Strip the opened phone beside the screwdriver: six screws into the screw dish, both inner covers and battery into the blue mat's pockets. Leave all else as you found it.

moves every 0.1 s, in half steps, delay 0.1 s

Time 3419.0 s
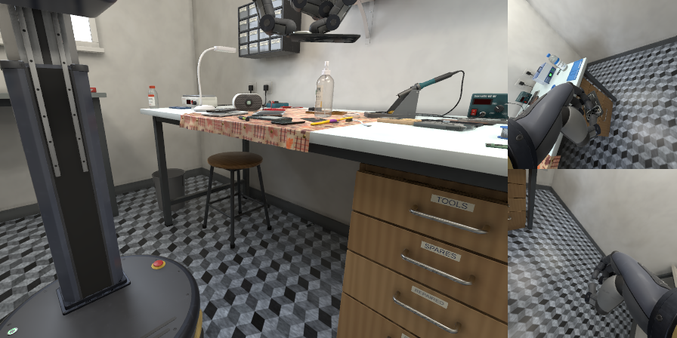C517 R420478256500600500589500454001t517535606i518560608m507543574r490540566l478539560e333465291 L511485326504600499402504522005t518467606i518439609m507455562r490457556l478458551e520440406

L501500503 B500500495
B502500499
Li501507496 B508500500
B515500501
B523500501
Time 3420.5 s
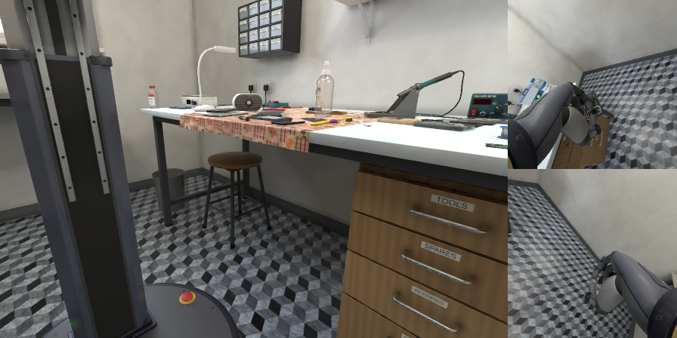C517 R455478214500600500588500453001t517535606i518560608m507543574r490540566l478539560e365465254 L547485284504600499403504523005t518467606i518439609m507455562r490457556l478458551e555441366

B570500500
B571500500
B570500500
B569500501
B567500501
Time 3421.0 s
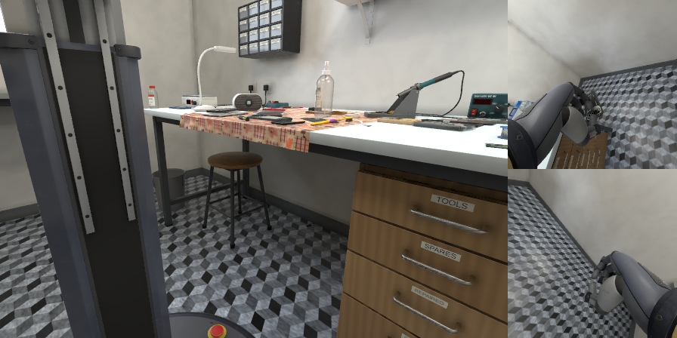C517 R482478185500600500588500453001t517535606i518560608m507543574r490540566l478539560e391465225 L573485255504600499403504523005t518467606i518439609m507455562r490457556l478458551e581441337

B564500500
B560500500
B556500500
B552500500
B547500500
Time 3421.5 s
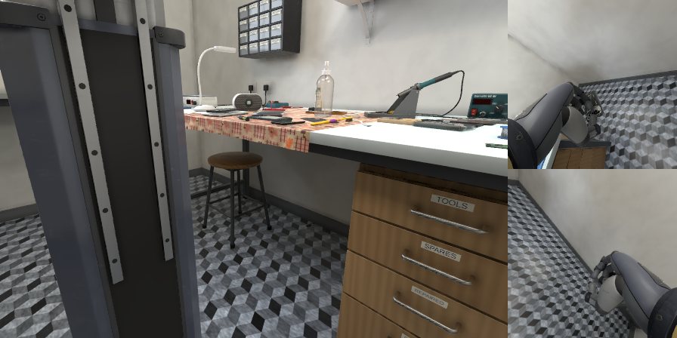C517 R505478160500600500588500453001t517535606i518560608m507543574r490540566l478539560e415465199 L596485230504600499403504523005t518467606i518439609m507455562r490457556l478458551e604441311

B541500501
B535500501
B529500500
Lt500495498 B522500500
B514500500
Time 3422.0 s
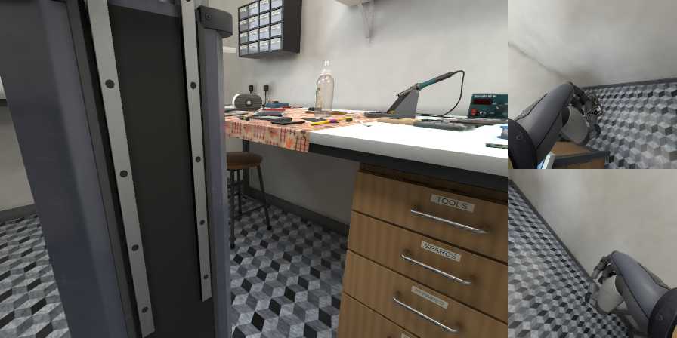C517 R518478145500600500588500453001t517535606i518560608m507543574r490540566l478539560e430465183 L610486215504600499403504523005t518467606i518439609m507455562r490457556l478458551e619441295

B507500500
B502500502
B499500509
B499500519
R503500502 L502500501 B500500530
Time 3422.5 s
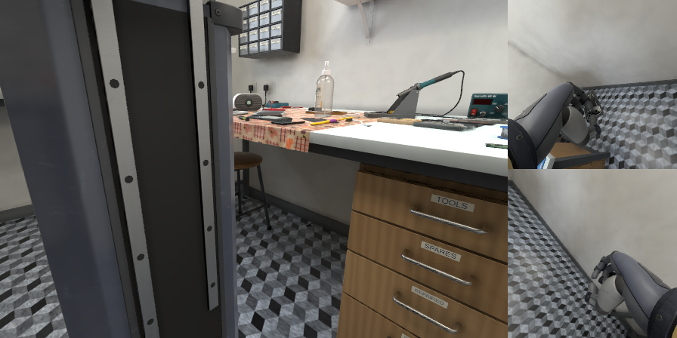C517 R522478144500600500589500455001t517535606i518560608m507543574r490540566l478539560e433465179 L613485216504600499402504521005t518467606i518439609m507455562r490457556l478458551e621441293

B500500539
L503502502 B500500547
B500500554
R502498501 B500500561
B500500567
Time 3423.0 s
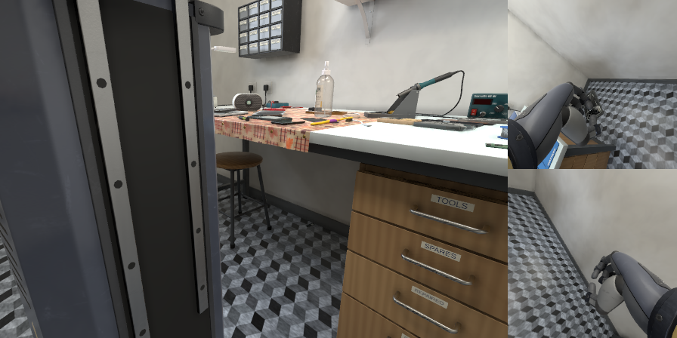C517 R547478151500600500596500471001t517535606i518560608m507543574r490540566l478539560e451465171 L623485238504600500400504504005t518467606i518439609m507455562r490457556l478458551e618441314

L501500503 B500500572
B500500575
L499498502500498500500 B500500577
B500500578
L500500500 B500500579
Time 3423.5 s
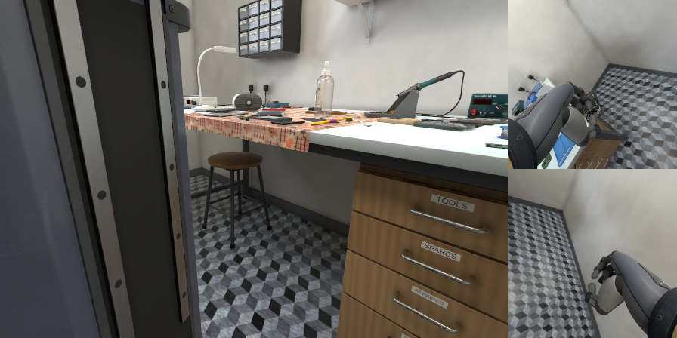C517 R584478172500600500600500499001t517535606i518560608m507543574r490540566l478539560e485465164 L632485277504600501403504474005t518467606i518439609m507455562r490457556l478458551e606441348

B500500578
B500500575
B500500571
B500500566
B500500560
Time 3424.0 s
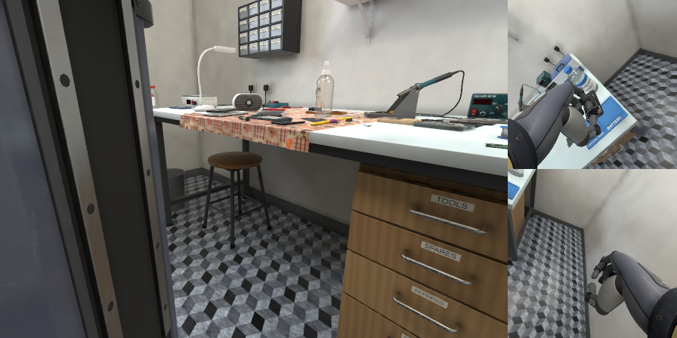C517 R613478203500600500596500528001t517535606i518560608m507543574r490540566l478539560e521465167 L629485317504600502415504448005t518467606i518439609m507455562r490457556l478458551e583441378

B500500554
R498500499 B500500546
L499500497 B500500538
B500500528
R499500497 B500500519
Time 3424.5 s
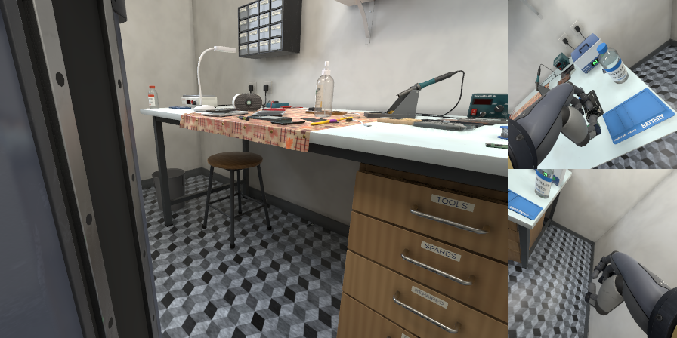C517 R625478226500600500589500545001t517535606i518560608m507543574r490540566l478539560e544465175 L621485341503600503426504433005t518467606i518439609m507455562r490457556l478458551e563441394

L501498498 B500500509
R499500497 L502498497502502501500
hold
hold
hold
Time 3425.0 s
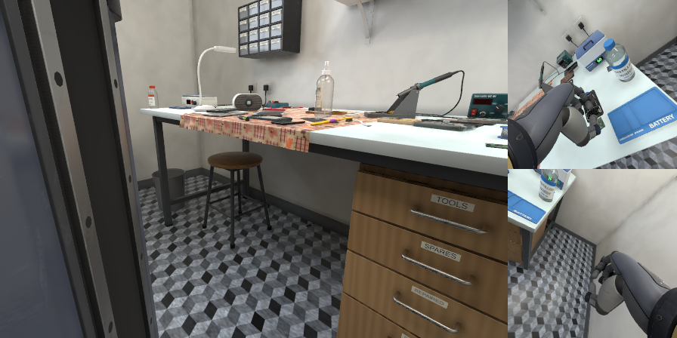C517 R627478229500600500588500547001t517535606i518560608m507543574r490540566l478539560e547465177 L620485344503600503427504432005t518467606i518439609m507455562r490457556l478458551e560441396

L500504500
L497528498500502500500
L493556496
L493568496500502500500
L494568494500504500500
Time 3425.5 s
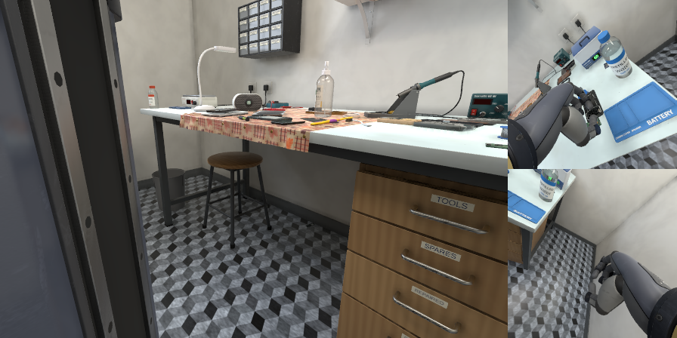C517 R627478229500600500588500547001t517535606i518560608m507543574r490540566l478539560e547465177 L619494343502600503426504433005t518467606i518439609m507455562r490457556l478458551e559443395

L494568494e493522493
L494566494500502500500
L496562495
L495556497498502499500
L497540498
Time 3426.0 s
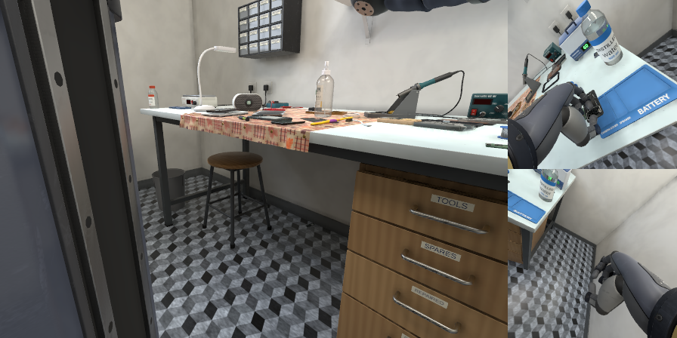C517 R627478229500600500588500547001t517535606i518560608m507543574r490540566l478539560e547465177 L618512342502600504425504435005t518467606i518439609m507455562r490457556l478458551e557451393

L498524499
L500518500
L500520500
L499520502
L499516502
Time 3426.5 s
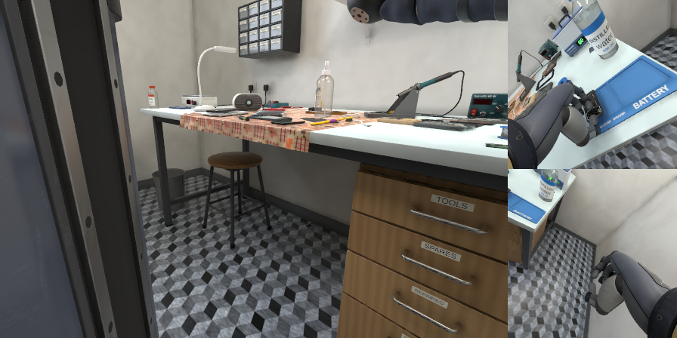C517 R627478229500600500588500547001t517535606i518560608m507543574r490540566l478539560e547465177 L617519342503600503424504435005t518467606i518439609m507455562r490457556l478458551e555455391

L500510500
hold
hold
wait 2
L500502500
L501504498
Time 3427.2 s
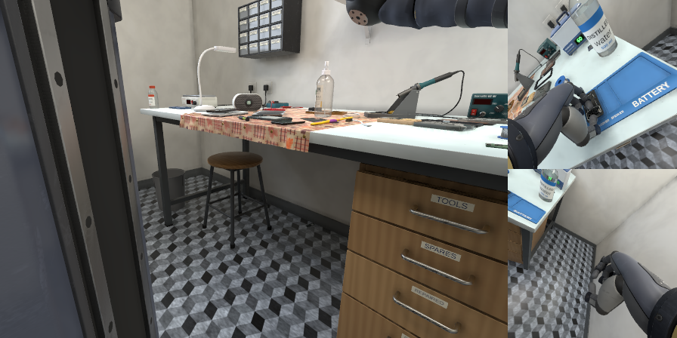C517 R627478229500600500588500547001t517535606i518560608m507543574r490540566l478539560e547465177 L617521342503600503424504435005t518467606i518439609m507455562r490457556l478458551e555456391

L499506497
L498504499
L500504500e504494500
L500504500
hold
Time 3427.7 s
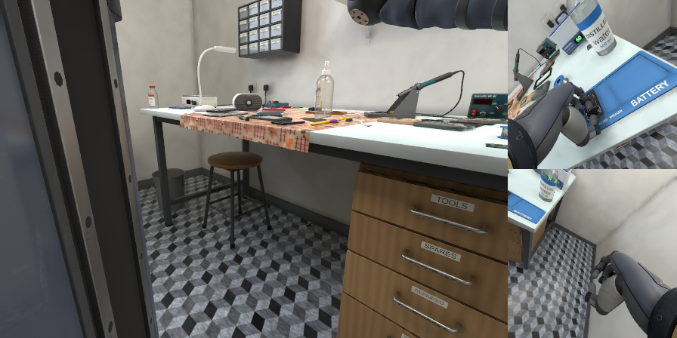C517 R627478229500600500588500547001t517535606i518560608m507543574r490540566l478539560e547465177 L617522342503600503424504435005t518467606i518439609m507455562r490457556l478458551e555456390

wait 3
L500500500
hold
hold
Lt500497499i501504498
Lt500500499i500501500
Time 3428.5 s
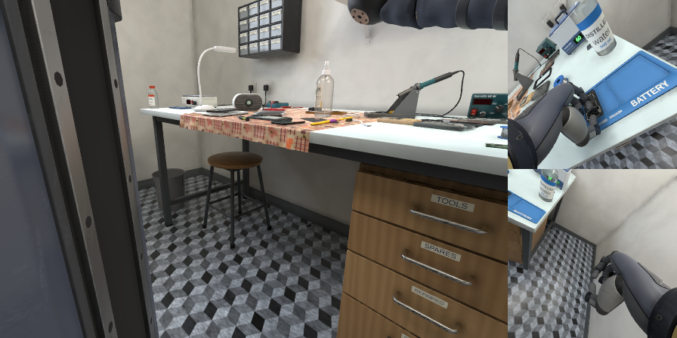C517 R627478229500600500588500547001t517535606i518560608m507543574r490540566l478539560e547465177 L617522342503600503424504435005t517467606i518439609m507455562r490457556l478458551e555455390

Lt500502500i500498500
Lt500503501i499497500
Lt500504501i500496500
Lt500503500
Lt500503500i500499500
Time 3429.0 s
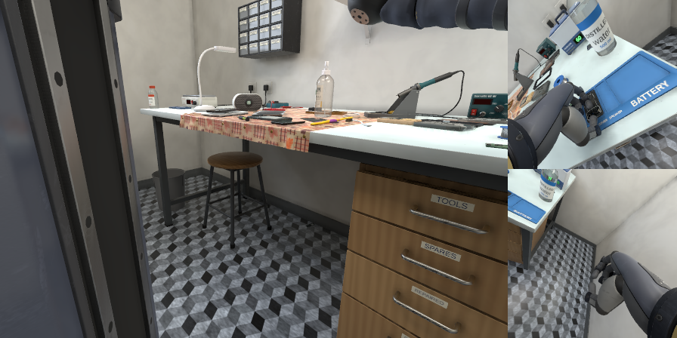C517 R627478229500600500588500547001t517535606i518560608m507543574r490540566l478539560e547465177 L617522342503600503424504435009t517469606i518437609m507455562r490457556l478458551e555455390

hold
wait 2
L499496502
L499492502
L500490500t500499501i500499500m500501503r500501502l500501502
L500490500t500499500i500500499m500502507r500501504
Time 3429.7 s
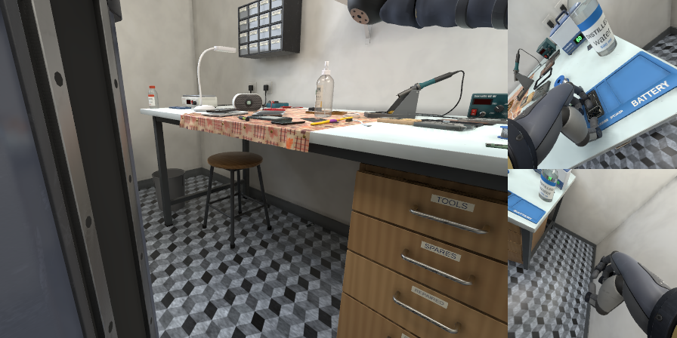C517 R627478229500600500588500547001t517535606i518560608m507543574r490540566l478539560e547465177 L617521342503600503424504435012t517472606i518435609m507455562r490457556l478458551e555455391

L498482499m500501508r500503505l501502506
L495474497t500499500m500501507r500501506l500501503
L493466493m500500505l501502504
L491458492r500499503l501501503
L489456491r500500502l501501503
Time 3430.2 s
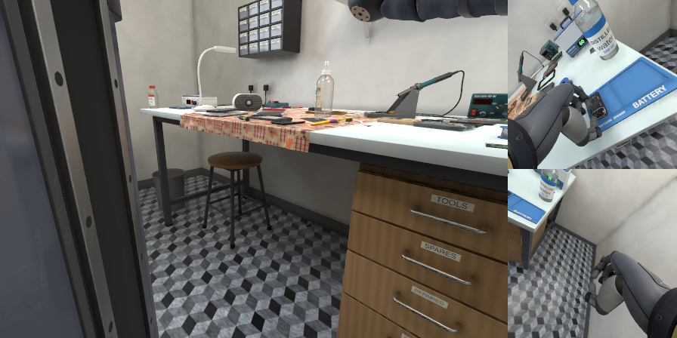C517 R627478229500600500588500547001t517535606i518560608m507543574r490540566l478539560e547465177 L616515341503600503424504435010t517471606i518435608m507457572r490459563l478460556e556453392

L491460492r500500502
L495474497m500500501l500500501
L498492499r500501501
hold
hold
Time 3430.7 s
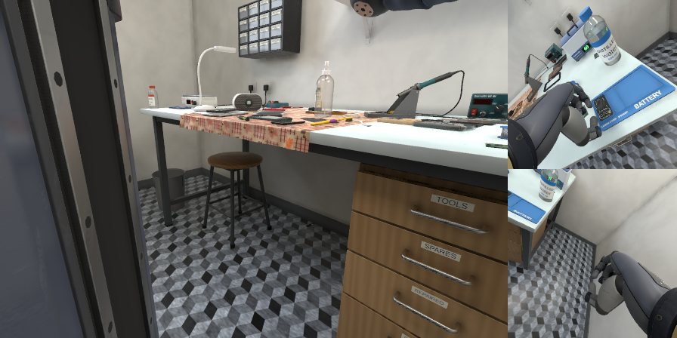C517 R627478229500600500588500547001t517535606i518560608m507543574r490540566l478539560e547465177 L615507339503600503424504435009t517470607i518435608m507457574r490460566l479461559e556451393

L498458503e508476510
L492416509500502500500t500496500i500504500e508460522
L486416522500512500500t500498499i500502499e491456540
L476440534501524503500t501496498i501504498m500500498r500499498l500500498
L468456546499530502500t500499500i500501500m500499500r500499500l500500501
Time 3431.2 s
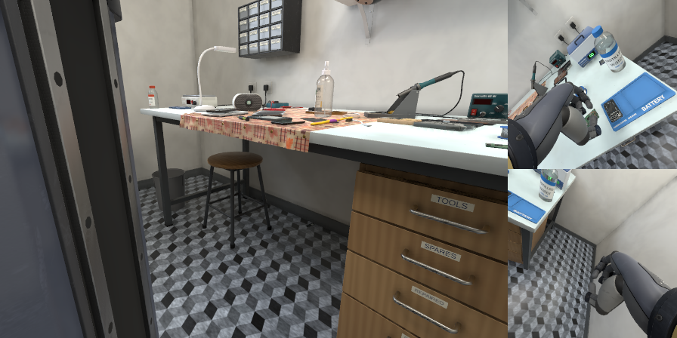C517 R627478229500600500588500547001t517535606i518560608m507543574r490540566l478539560e547465177 L612493342503600503420504440006t517468606i518438607m507457574r490460566l479461559e556445397

L465466554499534502500t500499500i500502500m500499500l501500500
L463470557499536502500t500500501i500501501r500500501l500500501
L462472556498534503500i500501500
L460474555498534503500t500497499i500503499m500500498r500500498l500500499
L462474556499536502500t500499500i500501500m499500500r500501500l501500500
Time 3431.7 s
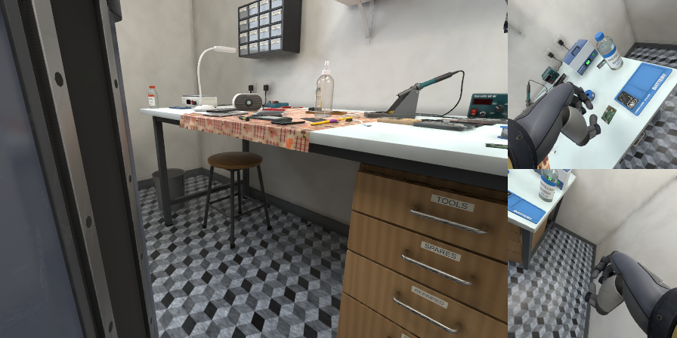C517 R627478229500600500588500547001t517535606i518560608m507543574r490540566l478539560e547465177 L602484357501600501405501469004t518467606i518440607m507456574r490459566l479461559e537433416

L462474559499536502500t500497499i500503499m500500499r500500499l500500499
L463476554498532503500t500501501i500499501m500500502r500500501l500500501
L477484533499520502500
hold
L503500499
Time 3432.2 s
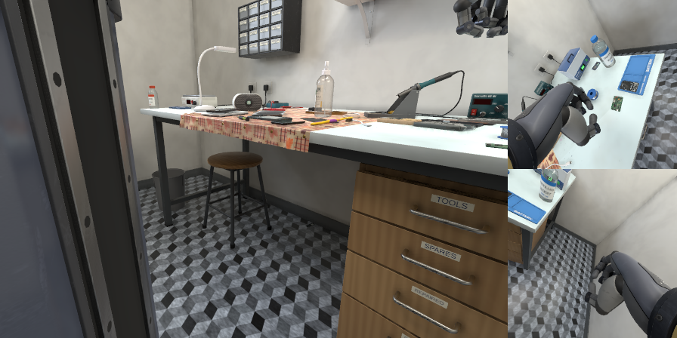C517 R627478229500600500588500547001t517535606i518560608m507543574r490540566l478539560e547465177 L593478370500600500400500495003t518466606i518440608m507456574r490460566l479461559e513421426

hold
hold
B500500503
B500500508
B500500513
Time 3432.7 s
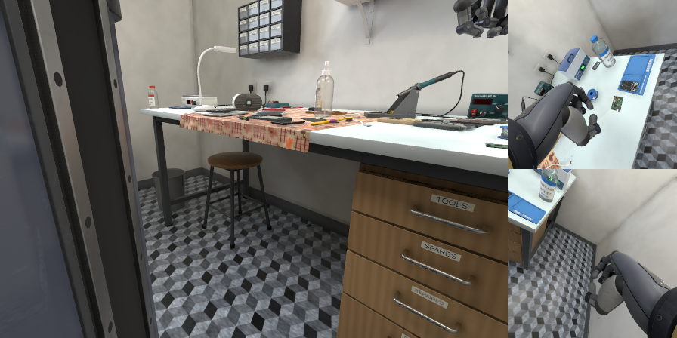C517 R627478230500600500588500547001t517535606i518560608m507543574r490540566l478539560e547465177 L593478370500600500400500494003t518466607i518440608m507456574r490460566l479461560e512421426

B500500518
B500500523
L499500502 B500500528
B500500532
R501500503 L497500501 B500500537
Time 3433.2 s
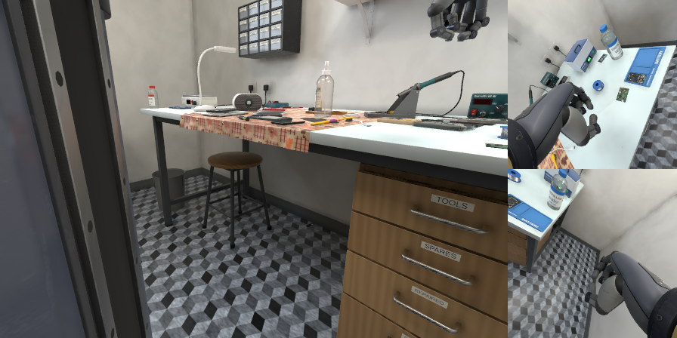C517 R631478242500600500584500555001t517535606i518560608m507543574r490540566l478539560e556465181 L586478378500600500401500485003t518466607i518440608m507456574r490460566l479461560e502421427

B500500541
L499500502 B500500546
B500500550
B500500554
B500500558
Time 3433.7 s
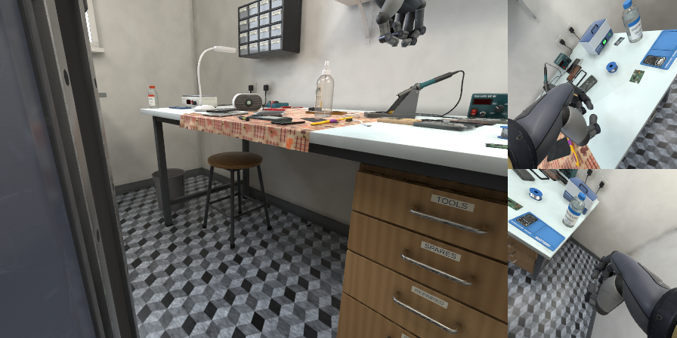C517 R637478267500600500573500568001t517535606i518560608m507543574r490540566l478539560e572465194 L568478393500600500405500468003t518466607i518440608m507456574r490460566l479461560e478421427

B500500561
B500500565
B500500568
B500500571
R499498502 L497500501500498500500 B500500573
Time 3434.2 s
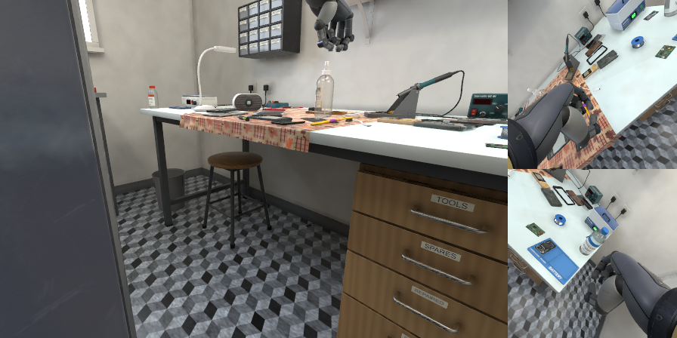C517 R638478303500600500554500584001t517535606i518560608m507543574r490540566l478539560e592465216 L539478409500600500416500446003t518466607i518440608m507456574r490460566l479461560e445421419

B500500576
B500500578
R500500500 B500500580
B500500582
B500500583
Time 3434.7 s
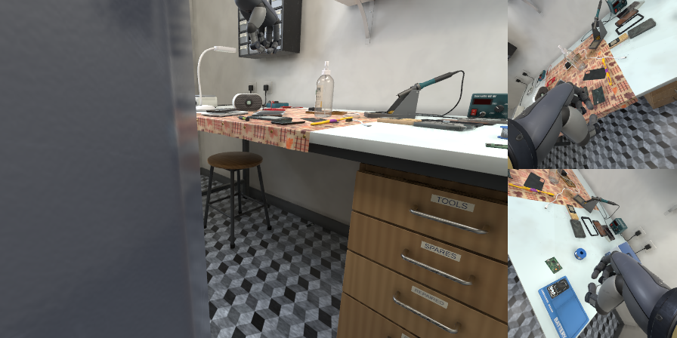C517 R626478346500600500526500596001t517535606i518560608m507543574r490540566l478539560e609465248 L501478417500600500436500423003t518466607i518440608m507456574r490460566l479461560e408421399

B500500584
B500500584
B500500585
B500500585
B500500584
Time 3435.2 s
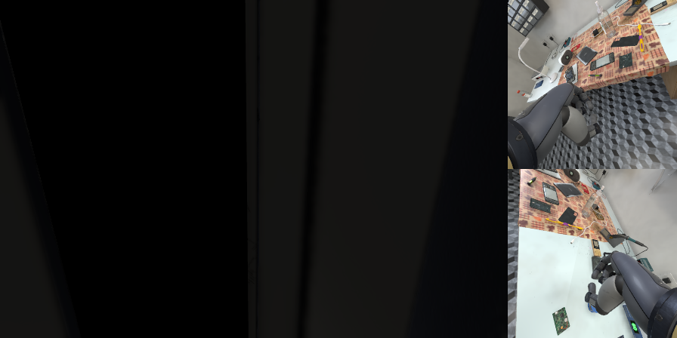C517 R600478385500600500494500600001t517535606i518560608m507543574r490540566l478539560e615465287 L458478413500600500465500406003t518466607i518440608m507456574r490460566l479461560e376421366

B500500583
B500500583
B500500582
B500500580
B500500578
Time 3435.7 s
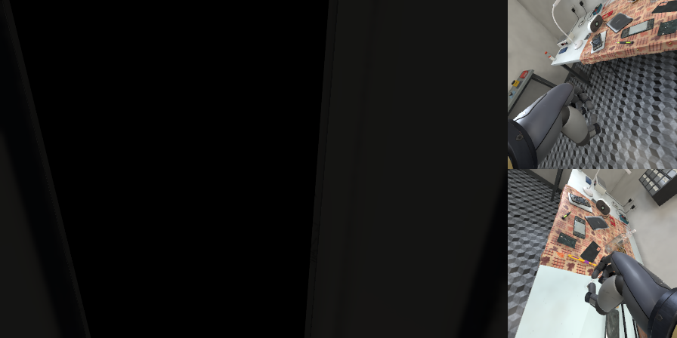C517 R563478414500600500463500593001t517535606i518560608m507543574r490540566l478539560e608465326 L420478395500600500496500400003t518466607i518440608m507456574r490460566l479461560e357421325

B500500576
B500500574
B500500571
B500500568
B500500564
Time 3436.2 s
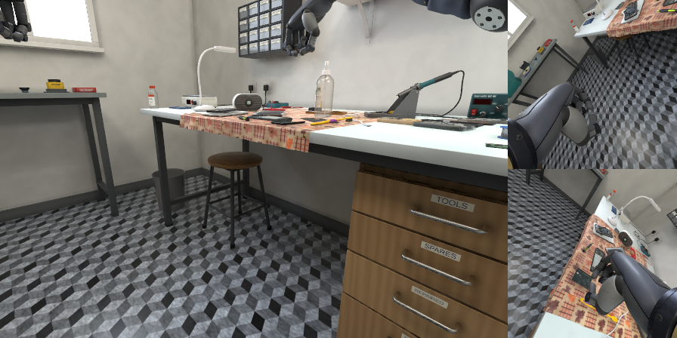C517 R524478429500600500438500578001t517535606i518560608m507543574r490540566l478539560e592465358 L392478370500600500524500403003t518466607i518440608m507456574r490460566l479461560e352421284

L502500501 B500500561
B500500558
B500500554
R503500499 B500500549
B500500545
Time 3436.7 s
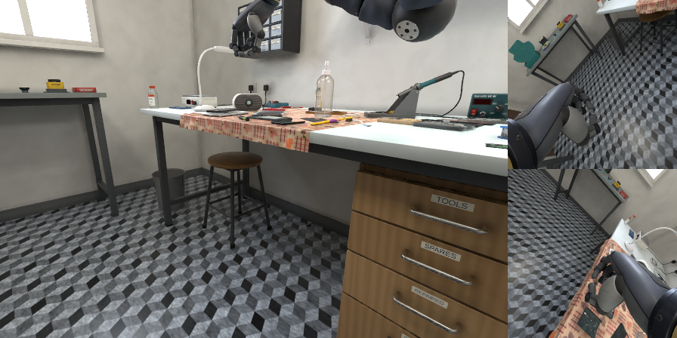C517 R491478432500600500422500562001t517535606i518560608m507543574r490540566l478539560e573465379 L376478346500600500546500411003t518466607i518440608m507456574r490460566l479461560e356421252

B500500541
L502498501 B500500537
B500500532
B500500527
B500500522
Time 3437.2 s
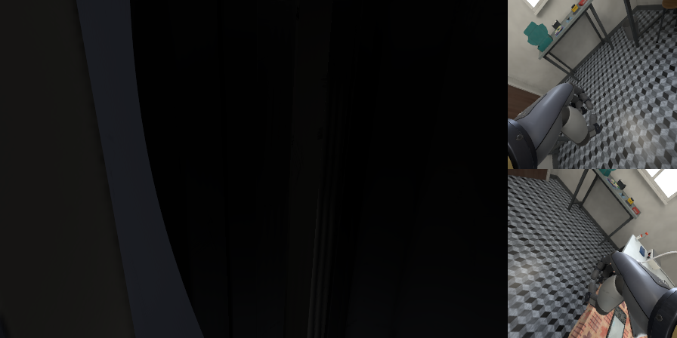C517 R470478431500600500414500550001t517535606i518560608m507543574r490540566l478539560e558465390 L369478328500600500558500419003t518466607i518440608m507456574r490460566l479461560e363421231

L502500501500502500500 B500500517
R503500499 L501500503 B500500512
B500500507
R502500501 B501500502
B506500500
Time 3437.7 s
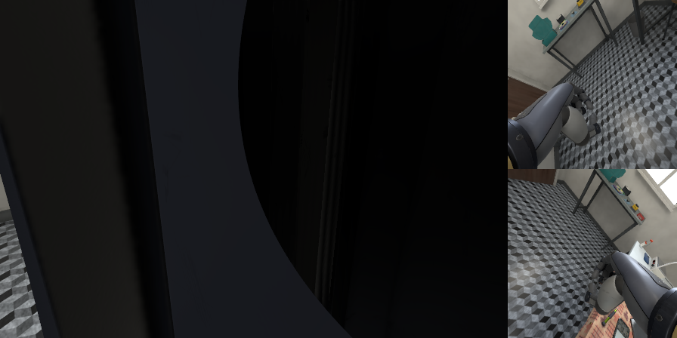C517 R463478429500600500411500546001t517535606i518560608m507543574r490540566l478539560e552465394 L367478322500600500561500421003t518466607i518440608m507456574r490460566l479461560e366421224

L500500500 B513500499
B522500499
B531500499
B538500499
B545500500
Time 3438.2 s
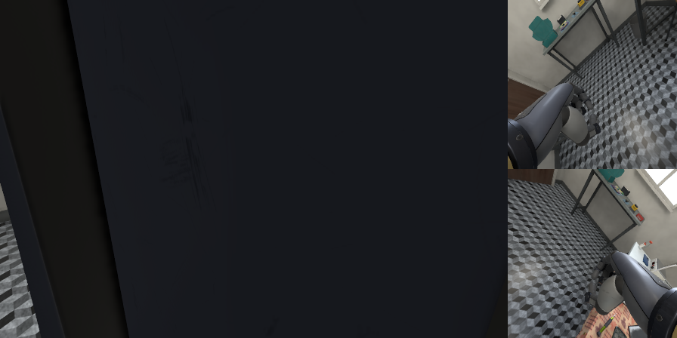C517 R456478438500600500411500546001t517535606i518560608m507543574r490540566l478539560e546465400 L359478331500600500561500421003t518466607i518440608m507456574r490460566l479461560e360421231

B551500500
B556500499
B560500499
B564500499
B567500499
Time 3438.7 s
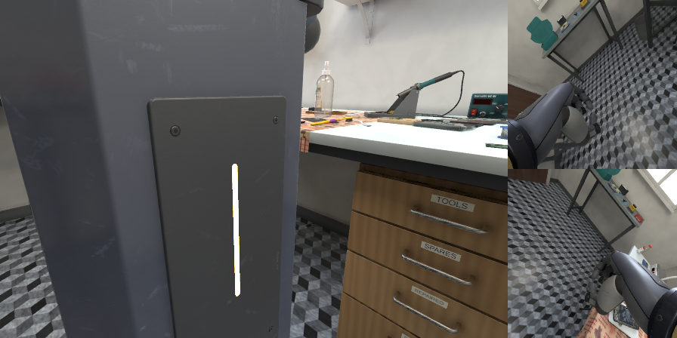C517 R436478460500600500411500546001t517535606i518560608m507543574r490540566l478539560e526465421 L339478354500600500561500421003t518466607i518440608m507456574r490460566l479461560e340421252

B569500499
B569500500
B568500500
B566500499
B563500499
